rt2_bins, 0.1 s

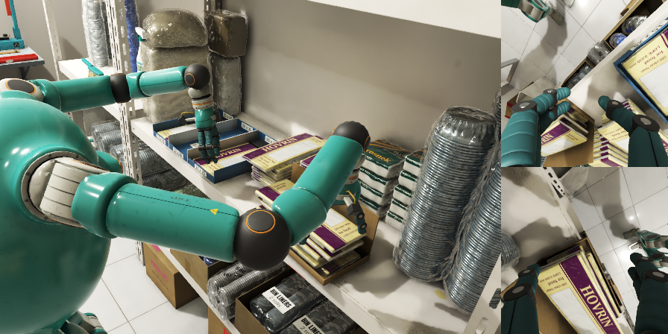R 510 -433 996, 1 1 -100, -91 43 -1, 126, tips 0 -75 146, 12 74 146, -12 74 146. L 495 22 993, 7 -25 -96, 77 63 -11, 40, tips 0 29 145, 12 -28 147, -12 -28 146. Base. Camera -99 -860 1564, 56 67 -50, 78 -62 5

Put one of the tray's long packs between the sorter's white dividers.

0 128 128 128 128 128 128 0 128 128 128 128 128 128 128 128 128 131 116 126 113 141 151 173 128 128 128 128 128 128 128 128 128 128 128 128
